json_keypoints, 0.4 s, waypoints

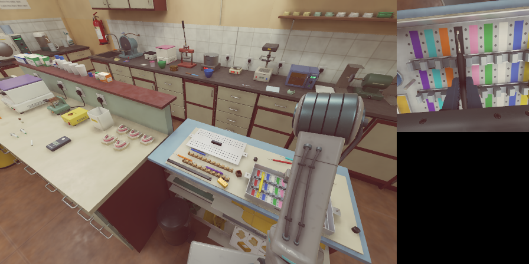R 447 -190 50, 0 1 -100, 31 95 0, 10. Base. Camera 7 165 724, 75 14 -64, 18 -98 0
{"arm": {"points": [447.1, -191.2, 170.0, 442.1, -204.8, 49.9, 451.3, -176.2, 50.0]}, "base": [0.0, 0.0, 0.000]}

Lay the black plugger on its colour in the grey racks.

{"arm": {"points": [446.3, -191.4, 158.9, 442.8, -200.2, 38.9, 449.0, -181.2, 38.9]}}
